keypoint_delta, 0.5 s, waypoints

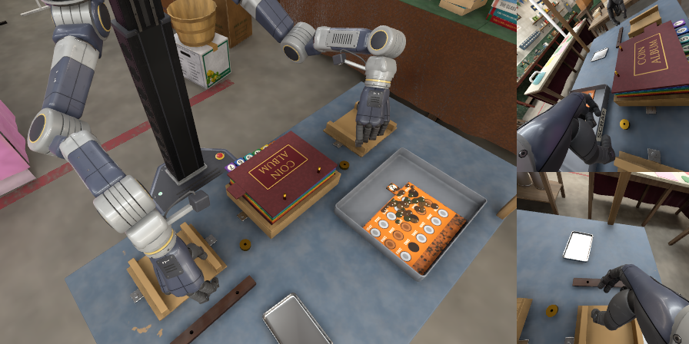R -116 627 247, 21 90 39, 32 31 -90, 39, tips 15 20 124, 24 74 125, 6 74 125, -10 40 66, -22 39 60. L 252 620 601, 0 100 0, 23 0 97, 23, tips 17 -20 106, 16 -74 107, 6 -43 74, -10 -40 66, -22 -39 60. Base. Camera 727, -2 79 62, 100 2 0

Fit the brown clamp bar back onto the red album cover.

R538518490427542406472506415t500500500i500500500m500500500r500500499l500500500 L500500500499500496501500504t500500500i500500500m500500501r500500500l501500500
